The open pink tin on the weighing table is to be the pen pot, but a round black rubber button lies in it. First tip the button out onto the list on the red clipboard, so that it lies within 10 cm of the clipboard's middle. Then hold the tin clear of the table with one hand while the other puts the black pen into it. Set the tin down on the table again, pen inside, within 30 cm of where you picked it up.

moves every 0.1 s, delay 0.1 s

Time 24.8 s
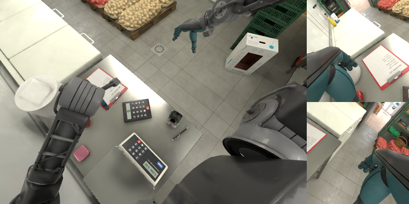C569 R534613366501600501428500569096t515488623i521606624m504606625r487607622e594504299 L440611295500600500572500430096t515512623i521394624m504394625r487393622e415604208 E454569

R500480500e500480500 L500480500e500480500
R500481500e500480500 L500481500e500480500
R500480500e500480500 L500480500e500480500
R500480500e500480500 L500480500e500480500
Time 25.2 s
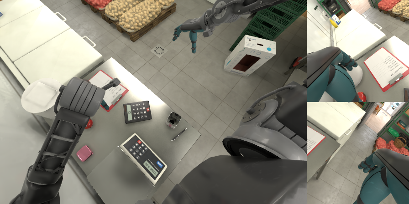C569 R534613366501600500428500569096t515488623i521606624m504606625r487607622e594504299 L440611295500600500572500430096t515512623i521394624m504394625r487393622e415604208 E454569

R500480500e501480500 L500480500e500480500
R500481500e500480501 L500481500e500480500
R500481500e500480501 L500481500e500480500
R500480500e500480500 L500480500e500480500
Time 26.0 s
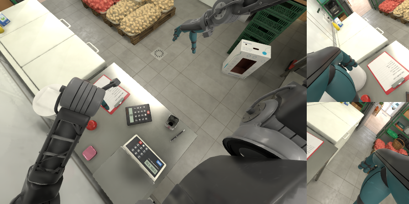C569 R534614366501600501428500569096t515488623i521606624m504606625r487607622e593504299 L440613295500600500572500430096t515512623i521394624m504394625r487393622e415604208 E454569

hold
hold
hold
hold
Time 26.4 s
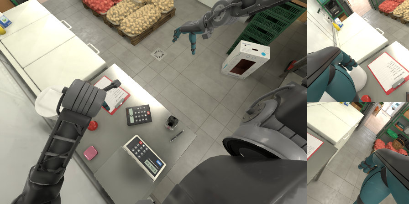C569 R534615366501600500428500569096t515488623i521606624m504606625r487607622e593505300 L440613295500600500572500430096t515512623i521394624m504394625r487393622e415604208 E454569

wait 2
B502500496
B505500489
B508500480
B511500472
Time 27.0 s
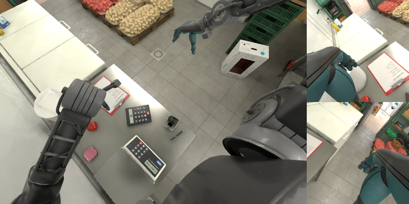C569 R534615366501600501428500569096t515488623i521606624m504606625r487607622e594504300 L440613295500600500572500430096t515512623i521394624m504394625r487393622e415604209 E454569

B515501465
B519501458
B522501451
B525503444
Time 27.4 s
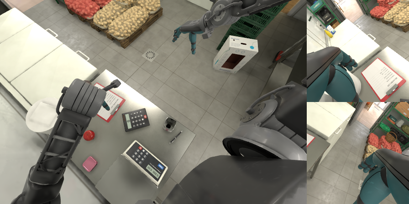C569 R534615366500600500428500569096t515488623i521606624m504606625r487607622e594504300 L440613295500600500572500430096t515512623i521394624m504394625r487393622e415604208 E454569

B528505439
B531506434
B534508429
B536511425
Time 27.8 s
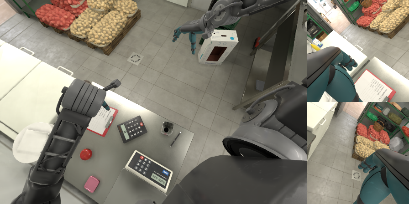C569 R534615366500600501428500569096t515488623i521606624m504606625r487607622e594505299 L440613295500600500572500430096t515512623i521394624m504394625r487393622e413604212 E454569

B537514422
B537516419
B537519417
B536522417
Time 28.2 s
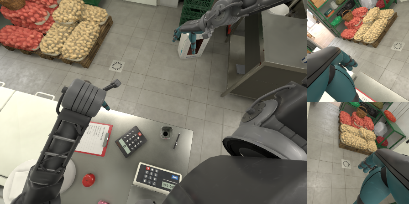C569 R534615366500600501428500569096t515488623i521606624m504606625r487607622e594505298 L440613295500600500572500430096t515512623i521394624m504394625r487393622e413604212 E454569

B535524417
B533525418
B531527420
B528528422
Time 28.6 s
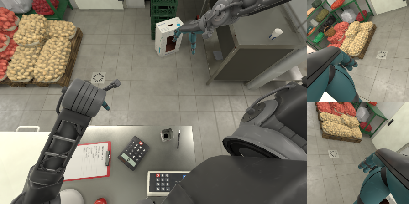C569 R534615366500600501428500569096t515488623i521606624m504606625r487607622e594505297 L440613295500600500572500430096t515512623i521394624m504394625r487393622e413604211 E454569

B524528425
B521527429
B518525433
B515524438
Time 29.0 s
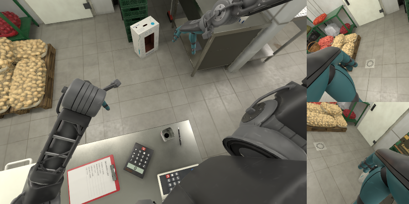C569 R534615366500600501428500569096t515488623i521606624m504606625r487607622e594505298 L440613295500600500572500430096t515512623i521394624m504394625r487393622e414604210 E454569

B512522445
B510520451
B508517458
B506514465
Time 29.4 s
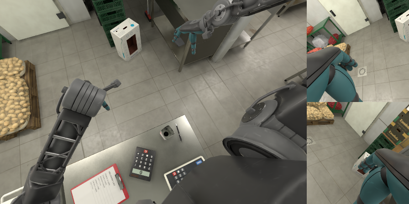C569 R534615366500600501428500569096t515488623i521606624m504606625r487607622e594505300 L440613295500600500572500430096t515512623i521394624m504394625r487393622e415604208 E454569

B504510473
B502507480
B501505488
hold
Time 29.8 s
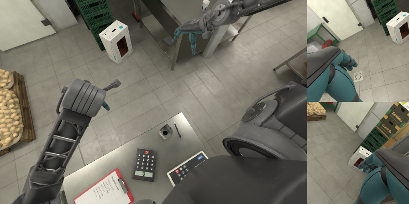C569 R534615366501600501428500569096t515488623i521606624m504606625r487607622e594505299 L440613295500600500572500430096t515512623i521394624m504394625r487393622e415604208 E454569

hold
hold
hold
hold
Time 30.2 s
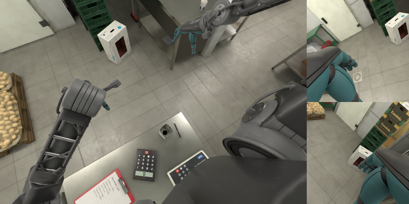C569 R534615366501600501428500569096t515488623i521606624m504606625r487607622e593504300 L440613295500600500572500430096t515512623i521394624m504394625r487393622e415604208 E454569

E512500
E537500
E571500
E601500
E619500
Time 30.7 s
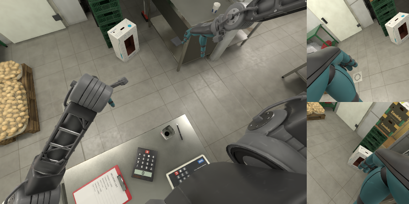C569 R551615360501600500437500578096t515488623i521606624m504606625r487607622e601504287 L448613302500600500562500422096t515512623i521394624m504394625r487393622e412604218 E461569

E620500
E603500
E571500
hold
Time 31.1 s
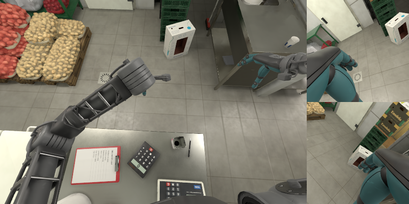C569 R608615313501600500487500599096t515488623i521606624m504606625r487607622e614504225 L491613317500600500513500401096t515512623i521394624m504394625r487393622e417604263 E492569

hold
hold
hold
hold
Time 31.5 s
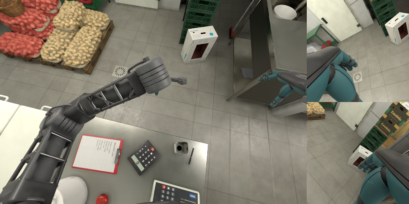C569 R615615303501600500496500600096t515488623i521606624m504606625r487607622e612504214 L498613317500600500504500400096t515512623i521394624m504394625r487393622e420604270 E497569

hold
L500502499
L501510492500500496500
L503519485500501492500
L503529478499501489500
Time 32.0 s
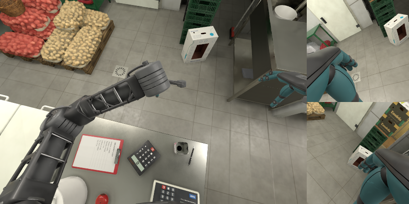C569 R615615303501600500496500600096t515488623i521606624m504606625r487607622e612504214 L499617313506600500504500400096t515512623i521394624m504394625r487393622e417608267 E497569

L504535473499502487500
L504540470500502485500
L505541469500502485500
L505542468499502485500e474524460
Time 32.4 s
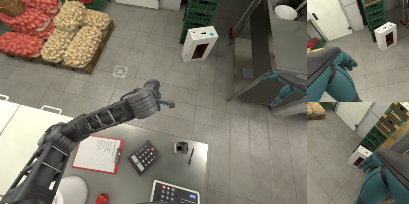C569 R615615303501600500496500600096t515488623i521606624m504606625r487607622e613505214 L501634301526597499501499400096t515512623i521394624m504394625r487393622e408622253 E497569

L505542468499501484500e473519458
L505542469499501484500
L505542468500502484500
L505542469500502484500
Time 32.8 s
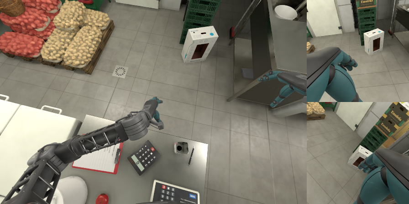C569 R615615303501600500496500600096t515488623i521606624m504606625r487607622e613505214 L505651288548588498498498400096t515512623i521394624m504394625r487393622e397629234 E497569

L505543468499502484500
L506543469499502484500
L506542468500501484500e490505460
L505542469500501484500e495505461
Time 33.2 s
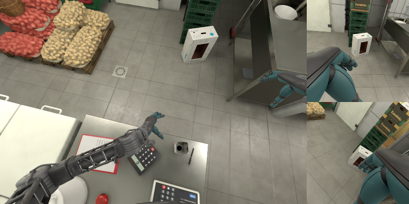C569 R615615303501600500496500600096t515488623i521606624m504606625r487607622e613505214 L508669274567574495495498400096t515512623i521394624m504394625r487393622e391632215 E497569

L505542469500502484500
L506542468500502484500
L508542468499502485500
L510542471499502487500
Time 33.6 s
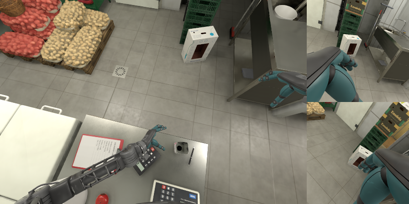C569 R615615303501600500496500600096t515488623i521606624m504606625r487607622e613504214 L511687261582557493491499400096t515512623i521394624m504394625r487393622e394636197 E497569

L513541476500501488500
L518539482500500492500
L521537488499500495500
L520530495
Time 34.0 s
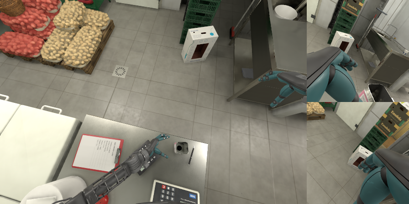C569 R615615303501600500496500600096t515488623i521606624m504606625r487607622e612504214 L518704253589546491490500400096t515512623i521394624m504394625r487393622e410641185 E497569

L516523497
L510513499
L503505500
hold
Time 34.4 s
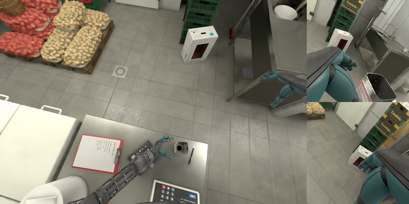C569 R615615303501600500496500600096t515488623i521606624m504606625r487607622e612504214 L523711252589545491490500400096t515512623i521394624m504394625r487393622e418644185 E497569

hold
L506504501500499500500
L513510502500497500500
L521515501500496500500
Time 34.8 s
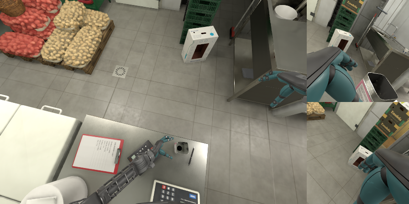C569 R615615303501600500496500600096t515488623i521606624m504606625r487607622e612504214 L525713252589545493492500400096t515512623i521394624m504394625r487393622e422644184 E497569

L525517501501497500500
L527518501
L528518499
L524515499
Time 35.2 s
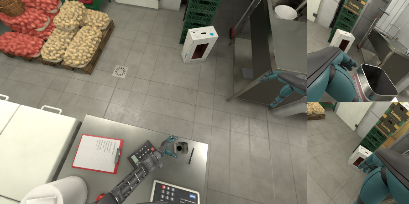C569 R615615303501600500496500600096t515488623i521606624m504606625r487607622e612504214 L536721252589545496495501400096t515512623i521394624m504394625r487393622e439645185 E497569

L518512499
L509507500
L503502500
hold
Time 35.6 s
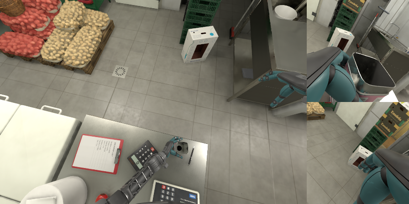C569 R615615303501600500496500600096t515488623i521606624m504606625r487607622e612504214 L541724252589545496495501400096t515512623i521394624m504394625r487393622e446645187 E497569

hold
Lt500495501i500505501m500506500r500506500
Lt500489501i500512501m500512500r500512500
Lt500487501i500514501m500512500r500512500
Lt500487500i500511500m500512500r500512500
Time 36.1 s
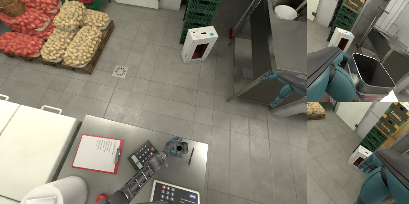C569 R615615303501600500496500600096t515488623i521606624m504606625r487607622e612504214 L541724252589546496495501400086t515504624i521404626m504403625r488402622e446645187 E497569

Lt500488500i500511500m500512500r500512500
Lt499500500i500511500m500512500r500512500
L500500500t500493500i500502500m500501500r500501500
Lt501475499i500506500m500501499r500501500
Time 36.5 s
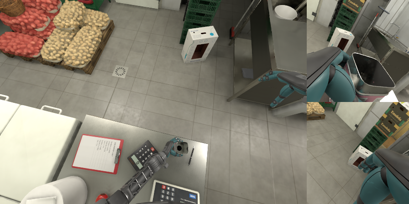C569 R615615303501600500496500600096t515488623i521606624m504606625r487607622e612504214 L541724252589546496495501400071t515500624i521415626m504415626r487415622e446645187 E497569

Lt502459495i500512499m500503499r500502500
Lt502459494i499519499m500508499
Lt502461493i499522498m500512499
hold
